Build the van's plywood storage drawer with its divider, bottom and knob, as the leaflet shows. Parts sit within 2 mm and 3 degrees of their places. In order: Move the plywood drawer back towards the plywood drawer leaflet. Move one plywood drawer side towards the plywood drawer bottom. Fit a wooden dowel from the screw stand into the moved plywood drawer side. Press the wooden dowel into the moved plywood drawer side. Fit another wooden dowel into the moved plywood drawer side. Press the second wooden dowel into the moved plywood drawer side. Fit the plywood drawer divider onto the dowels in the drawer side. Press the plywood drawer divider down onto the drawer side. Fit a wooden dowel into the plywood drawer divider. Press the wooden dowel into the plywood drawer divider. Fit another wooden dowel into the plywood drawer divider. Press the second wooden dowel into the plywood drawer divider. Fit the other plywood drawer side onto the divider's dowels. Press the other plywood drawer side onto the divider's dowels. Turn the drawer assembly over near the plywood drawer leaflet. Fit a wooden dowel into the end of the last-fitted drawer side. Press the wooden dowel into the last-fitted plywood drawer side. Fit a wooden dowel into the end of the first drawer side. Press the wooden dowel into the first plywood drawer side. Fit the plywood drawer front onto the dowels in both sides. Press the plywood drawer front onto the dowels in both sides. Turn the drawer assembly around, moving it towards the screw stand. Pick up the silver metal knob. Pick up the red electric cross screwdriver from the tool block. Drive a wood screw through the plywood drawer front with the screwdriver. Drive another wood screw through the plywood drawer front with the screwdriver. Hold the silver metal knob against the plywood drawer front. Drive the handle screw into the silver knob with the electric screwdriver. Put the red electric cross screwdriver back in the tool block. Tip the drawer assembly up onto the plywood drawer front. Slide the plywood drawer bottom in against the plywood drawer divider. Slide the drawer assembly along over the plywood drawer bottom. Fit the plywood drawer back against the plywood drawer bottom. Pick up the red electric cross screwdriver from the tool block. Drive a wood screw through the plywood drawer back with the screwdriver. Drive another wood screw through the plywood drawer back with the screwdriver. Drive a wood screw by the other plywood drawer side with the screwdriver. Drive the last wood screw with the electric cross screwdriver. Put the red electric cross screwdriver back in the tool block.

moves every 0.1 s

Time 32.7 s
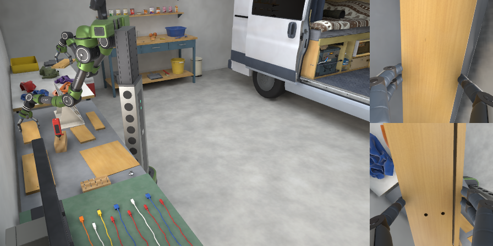C526 R239658889500600500600500497102t500442645i512561647m488561647e304670861 L210749746503600495414500450102t500559646i512439647m488439647e306683733

L498504503
hold
Rt500554490i500453497
hold
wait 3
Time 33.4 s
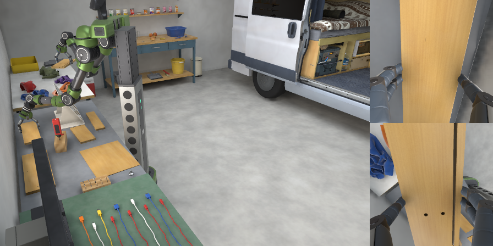C526 R240658889500600500600500497102t500442645i512561647m488561647e304670861 L209751747503600495414500449102t500559646i512439647m488439647e305683733

L502497498
hold
hold
hold
L501505500
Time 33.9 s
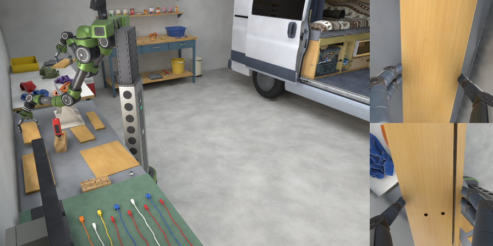C526 R240658889500600500600500497102t500442645i512561647m488561647e304670861 L209751747503600495414500449102t500559646i512439647m488439647e305683733

L500511500
L500514500
L501513499
L501511499500500500500
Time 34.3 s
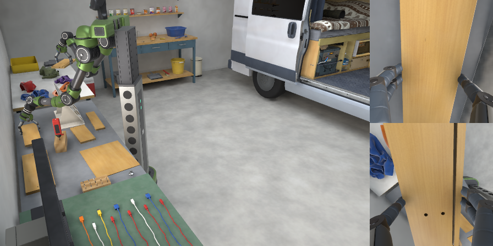C526 R240658889500600500600500497102t500442645i512561647m488561647e304670861 L209756747503600495414500449102t500559646i512439647m488439647e304682734

L501508499
hold
hold
hold
L501499499501500500500t500458497i500534500m500535500
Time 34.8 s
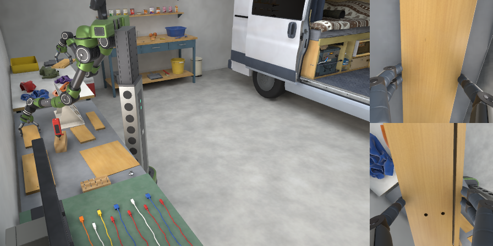C526 R240658889500600500600500497102t500442645i512561647m488561647e304670861 L209758747503600495414500449102t500559646i512439647m488439647e303682734

Lt500486501i500511501m500512501
L502499499t500501500i500499500m500499500
Lt500502500i500498500m500498500
Lt500503500i500497500m500497500
Lt500503500i500497500m500497500
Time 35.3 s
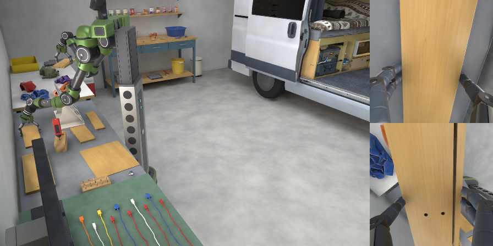C526 R240658889500600500600500497102t500442645i512561647m488561647e304670861 L209758747503600496414501449110t500563645i512436647m488436646e303682734

Lt500510500i500492500m500493500
Lt500508500i500495500
Li500497500
hold
R502498500 L501497499
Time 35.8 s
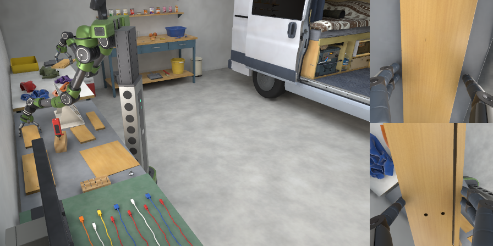C526 R240658889500600500600500497102t500442645i512561647m488561647e304670861 L209758747503600496414501449125t500572645i512430647m488429646e303682734

R507503509500503500500 L501488499
R512510520499507501500 L501477499
R521520537498512501500 L502466497
R527526549498515501500 L505460494
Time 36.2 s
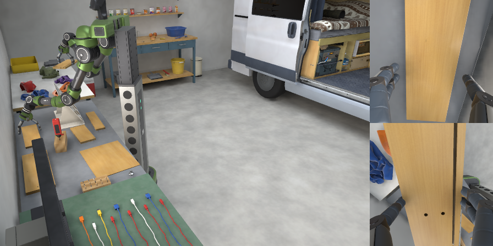C526 R243662895499600499599501490102t500442645i512561647m488561647e307672863 L209752747503600496414500449125t500572645i512430647m488429646e305683733

R530530555498517501500 L510455484
R529529553498516501500 L516450473
R524523542499513501500 L521446463
R517516530499509501500 L523442457
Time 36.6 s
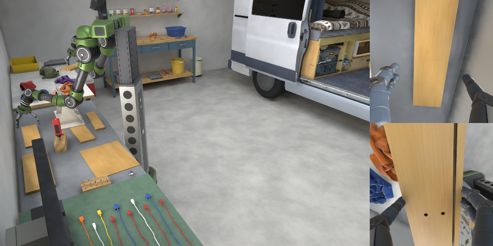C526 R252673914498600496596501471102t500442645i512561647m488561647e317676868 L213735740503600496414500449125t500572645i512430647m488429646e311686729

R510508515500505501500 L525441455
R505502506 L525441455
R501498501501501500500 L524445458
L521451462
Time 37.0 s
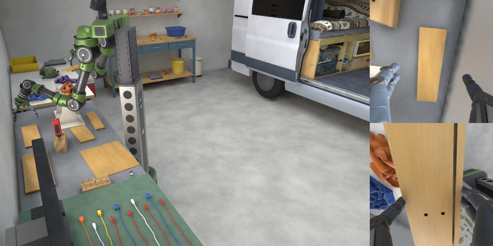C526 R254675918497600496594501467102t500442645i512561647m488561647e319677869 L222714724502600496414500449125t500572645i512430647m488429646e316689724

L516462470
R501498498 L511474479
L507485488
L504493494
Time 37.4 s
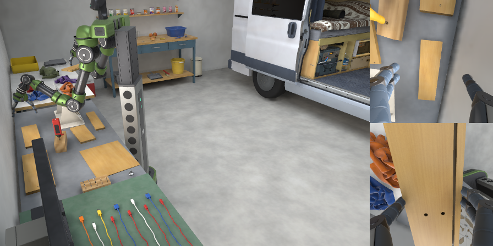C526 R254675918497600496594501467102t500442645i512561647m488561647e319677869 L226704716503600496414500449125t500572645i512430647m488429646e316689721

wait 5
R501497498
hold
R501497498
R501497498
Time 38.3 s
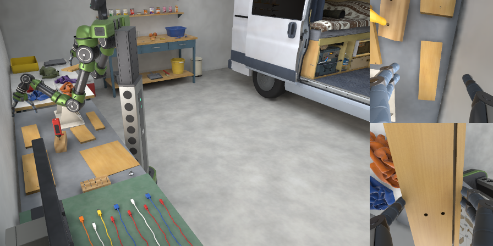C526 R254675918497600496594501467102t500442645i512561647m488561647e319677869 L226703716503600496414501449125t500572645i512430647m488429646e315689721

hold
hold
B499501501
B497505505
B495510510
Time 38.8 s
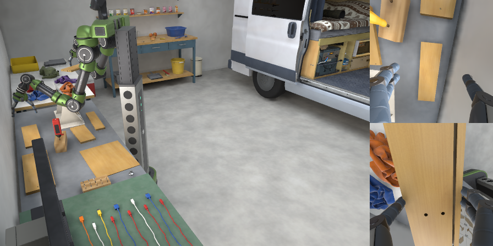C526 R253675916498600496595501468102t500442645i512561647m488561647e319677868 L227703714503600496414501448125t500572645i512430647m488429646e316689720

B492515515
B489521520
B485526525
B483530529
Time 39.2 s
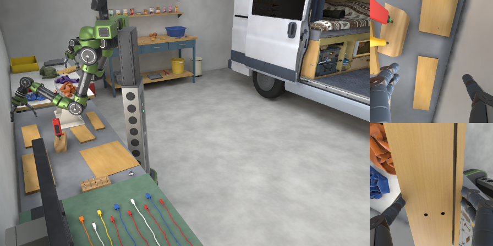C526 R249675897498600496597501474102t500442645i512561647m488561647e317677855 L237703693504600496418501443125t500572645i512430647m488429646e324689708

Rt500553490i500452497 B480534534
B478539538
B475543542
B473546546
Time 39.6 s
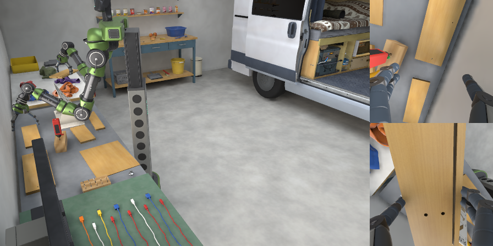C526 R244675863498600496599501486102t500442645i512561647m488561647e317677831 L256703659504600497426501433125t500572645i512430647m488429646e340689685

B470549549
B469553552
B467555555
L502499499 B466557557
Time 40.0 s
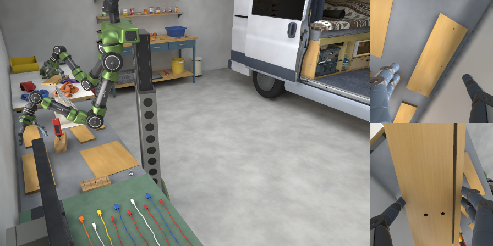C526 R244675816499600496600501502102t500442645i512561647m488561647e321677797 L289703617504600497438501422125t500572645i512430647m488429646e367689657

B464559559
B463561561
B462561562
B462562562
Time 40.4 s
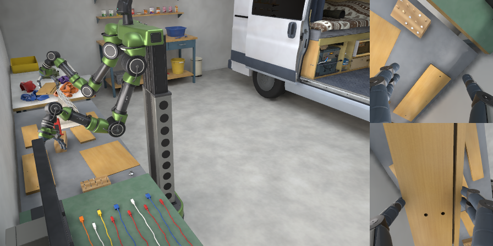C526 R254675763500600496598501521102t500442645i512561647m488561647e332677760 L335703576505600498453501412125t500572645i512430647m488429646e404689631

B462562562
B463562562
B463561561
B464560560
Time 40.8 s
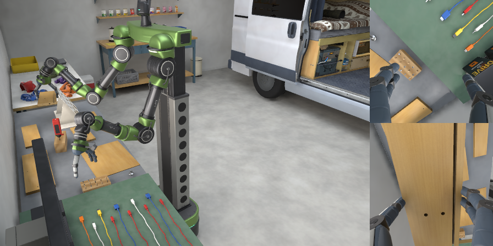C526 R273675712501600496592501539102t500442645i512561647m488561647e351677724 L389703544505600499471501404125t500572645i512430647m488429646e445689610

B465558559
B466557557
B467555554
B469552551
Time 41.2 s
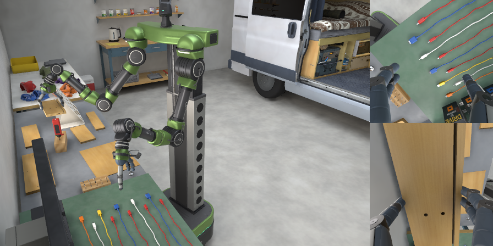C526 R299675670501600496584501554102t500442645i512561647m488561647e374677695 L442703525505600500488501401125t500572645i512430647m488429646e487689599

B471548548
B473545545
B476542542
B478538538
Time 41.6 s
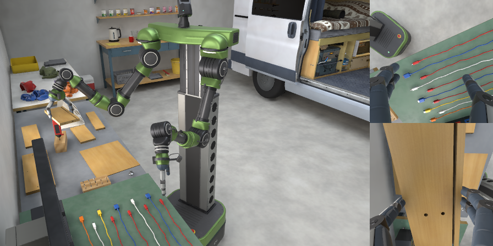C526 R324675641502600496576501565102t500442645i512561647m488561647e396677674 L485703516505600501501501400125t500572645i512430647m488429646e521689596

B481533533
B484528528
B487524523
B489519519
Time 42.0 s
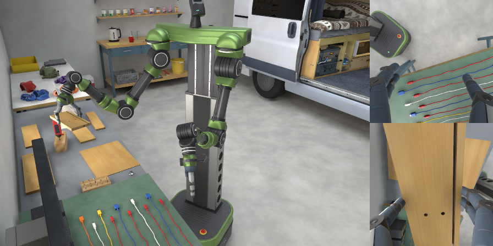C526 R341675625502600496571501571102t500442645i512561647m488561647e411677663 L512703513505600501509501400125t500572645i512430647m488429646e543689596

B492514514
B495509509
hold
hold
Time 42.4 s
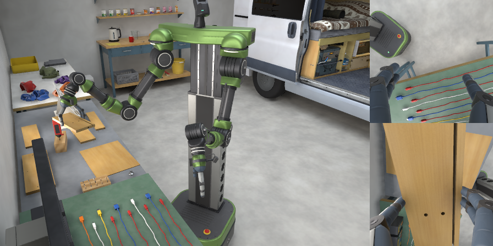C526 R346675621502600496569501572102t500442645i512561647m488561647e416677660 L519703513505600501512501401125t500572645i512430647m488429646e550689597

hold
hold
hold
hold
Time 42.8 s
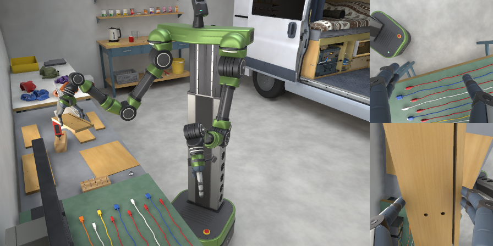C526 R345675621502600496569501572102t500442645i512561647m488561647e416677660 L518703513505600501511501401125t500572645i512430647m488429646e550689597

hold
hold
hold
hold
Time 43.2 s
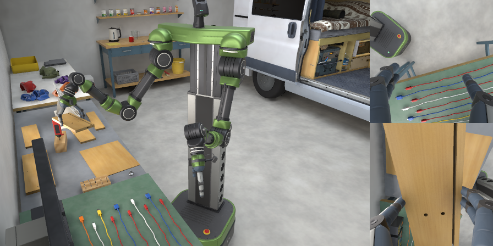C526 R345675621502600496569501572102t500442645i512561647m488561647e416677660 L518703513505600501511501401125t500572645i512430647m488429646e550689597

hold
hold
R499509502500501500500
R495523504500503500500
R489543506501505500500
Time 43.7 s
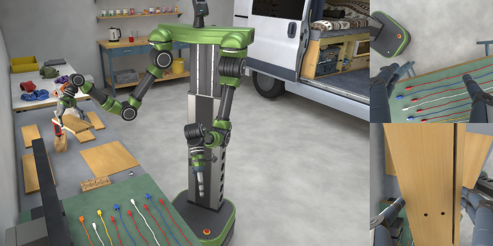C526 R345678621502600496570501572102t500442645i512561647m488561647e417678661 L518703513505600501511501401125t500572645i512430647m488429646e550689597

R485557508501506501500
R482568509501507501500
R481573510501508501500
R480576510501508501500
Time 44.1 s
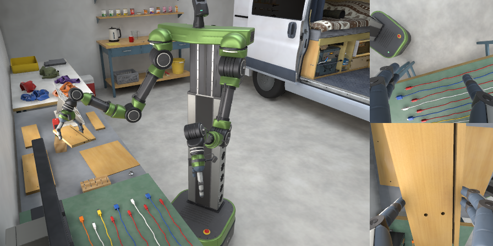C526 R338701624502600497575500566102t500442645i512561647m488561647e424682664 L518703513505600501511501401125t500572645i512430647m488429646e550689597

R480576510501508502500
R480577510501508502500
R480575510501508502500
R481571510501508501500
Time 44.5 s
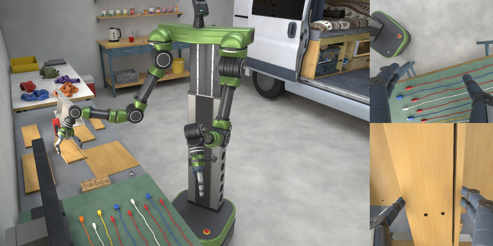C526 R331725627501600498581500559102t500442645i512561647m488561647e426684666 L518703513505600501511501401125t500572645i512430647m488429646e550689597

R483564509501507501500
R487549507501506501500
R491533505501504502500
R495516503
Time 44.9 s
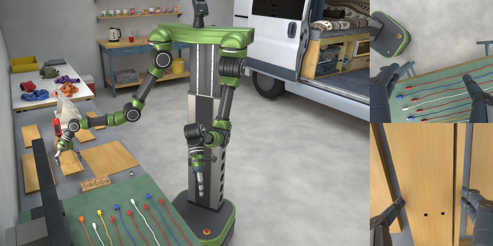C526 R325749630501600500586499552102t500442645i512561647m488561647e422682666 L518703513505600501511501401125t500572645i512430647m488429646e550689597

R498506501
hold
hold
hold
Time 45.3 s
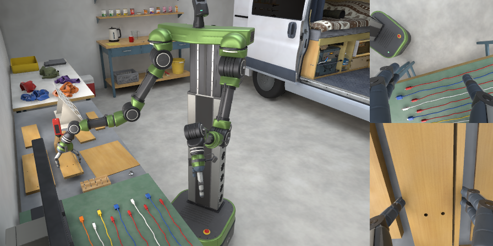C526 R324751630500600500586500551102t500442645i512561647m488561647e421681665 L518703513505600501511501401125t500572645i512430647m488429646e550689597

R501505500
R501512500
R501516500
R501514500501500500500
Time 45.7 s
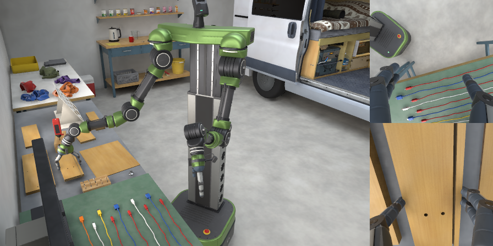C526 R324755630500600500586500551102t500442645i512561647m488561647e420681665 L518703513505600501511501401125t500572645i512430647m488429646e550689597

R501511500
R501507500
R501504500
hold
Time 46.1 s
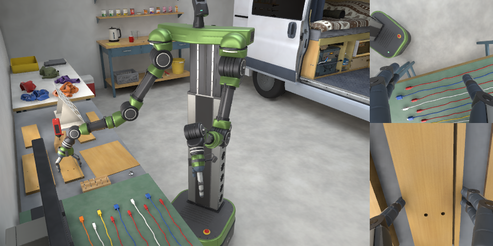C526 R324758630500600501586499551102t500442645i512561647m488561647e419679664 L518703513505600501511501401125t500572645i512430647m488429646e550689597

R502499501
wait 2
Rt500541496i500463500m500465500
Rt500514501i500487502m500488502
R501500500t500499500i500501500m500501500
Rt500498500i500502500m500502500
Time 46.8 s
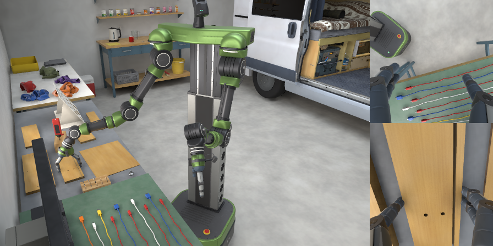C526 R324759630500600501586499551107t500439645i512563647m488563647e418679664 L518703513505600501511501401125t500572645i512430647m488429646e550689597

Rt500498500i500503500m500503500
Rt500497500i500504500m500504500
Rt500488500i500509500m500510500
Rt500489501i500506500m500507500
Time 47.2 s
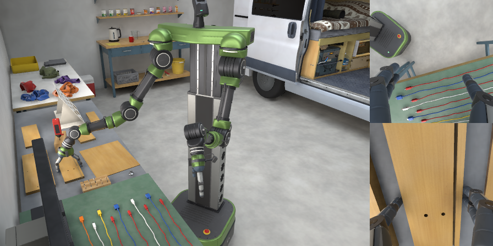C526 R324759630500600501586499551123t500431645i512571646m488571647e418679664 L518703513505600501511501401125t500572645i512430647m488429646e550689597

Rt500494501i500502500
hold
R502497501m500498500
R502491501
R501483501m500498500
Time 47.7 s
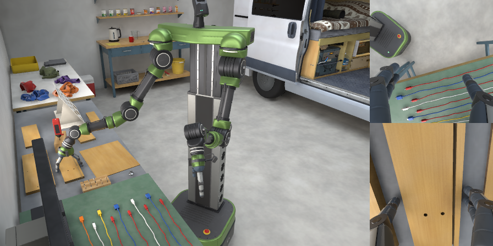C526 R324759630500600501586499551126t500428646i512570647m488572647e419680665 L518703513505600501511501401125t500572645i512430647m488429646e550689597

R501475500
R501471500
R501473500
R501478500
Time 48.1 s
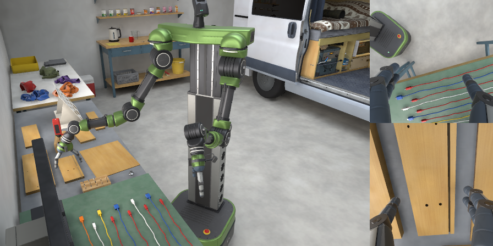C526 R324749630500600501586500551125t500428646i512570647m488570647e421681665 L518703513505600501511501401125t500572645i512430647m488429646e550689597

R501486500
hold
hold
hold
hold
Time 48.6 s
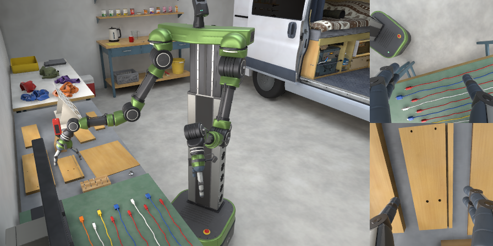C526 R324746630500600501586500551125t500428646i512570647m488570647e421681665 L518703513505600501511501401125t500572645i512430647m488429646e550689597

R509497495500495500500t500508500i500492500m500492500
R517495488500488500500t500512500i500488500m500488500
R527492479499480500500t500511500i500488500m500489500
R533490473499474500500t500511500i500489500m500489500
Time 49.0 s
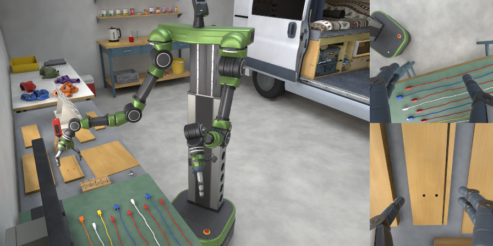C526 R327745627500600501581499558107t500437646i512561647m488561647e424683665 L518703513505600501511501401125t500572645i512430647m488429646e550689597

R538489470499470500500t500511500i500489500m500489500
R540489468500468500500t500511500i500488500m500489500
R541489468500467499500t500511500i500489500m500489500
R541489467500467499500t500511500i500488500m500489500
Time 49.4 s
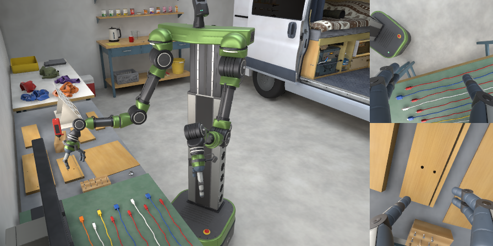C526 R342742615500600501551499586078t500452646i512546647m488547647e431686664 L518703513505600501511501401125t500572645i512430647m488429646e550689597

R541489468499468499500t500511500i500488500m500489500
R541489468499468499500t500511500i500488500m500488500
R541490468499468499500t500512500i500488500m500488500
R541489468499468500500t500512500i500488500m500488500
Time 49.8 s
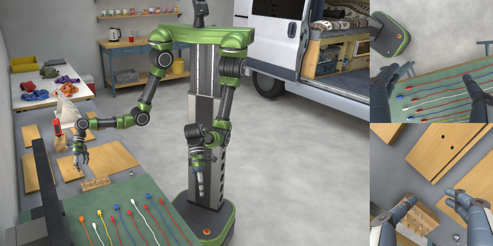C526 R356738603500600500513500599051t500465646i512532647m488533647e435687662 L518703513505600501511501401125t500572645i512430647m488429646e550689597

R541489468499468500500t500513500i500488500m500487500
R540489468500468499500t500513500i500487500m500487500
R539489469500469499500t500506498i500496499m500495499
R536490471500471499500t500521492i500484495m500484495
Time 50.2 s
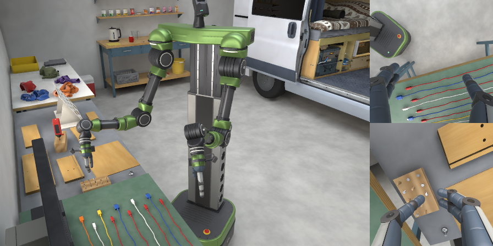C526 R370735592500600500474500597023t500479646i512519647m488520647e437687658 L519703513505600501511501401125t500572645i512430647m488429646e550689597

R529492477499477499500t500506498i500496499m500495499
R521494484499484499500t500518493i500485495m500485495
R512496492500491500500t500493503i500504502m500504502
R506498496500496500500t500492504m500505502
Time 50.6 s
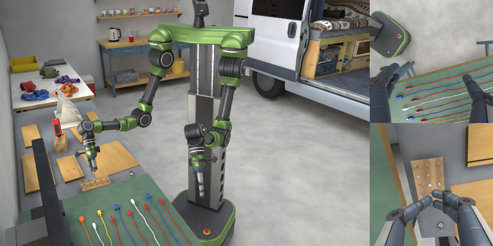C526 R379732585500600500453500588000t500493641i512509643m488509644e437687655 L519703513505600501511501401125t500572645i512430647m488429646e550689597

hold
hold
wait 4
R500499501
hold
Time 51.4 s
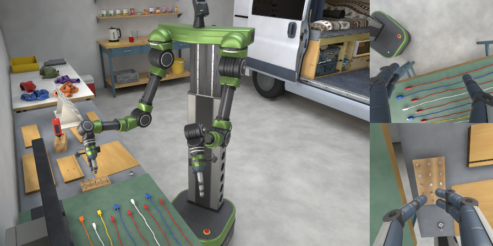C526 R379732585500600500452500588016t500483646i512516646m488516646e437686655 L519703513505600501511501401125t500572645i512430647m488429646e550689597

hold
R506508504
R512517507500499500500
R518527510
R519531510
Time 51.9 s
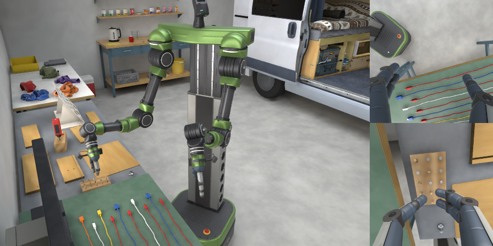C526 R381736586500600500452500587016t500483646i512516646m488516646e440688657 L518703513505600501511501401125t500572645i512430647m488429646e550689597

R514530508
R507526504
R503520502
R501515501
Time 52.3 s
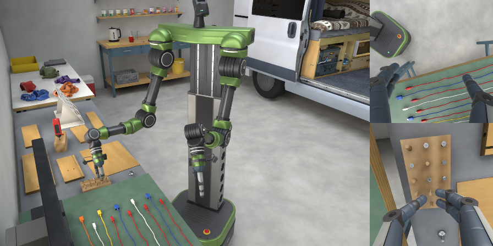C526 R385747588500600500451500587016t500483646i512516646m488516646e443690659 L519703513505600501511501401125t500572645i512430647m488429646e550689597

R501509501
hold
hold
hold
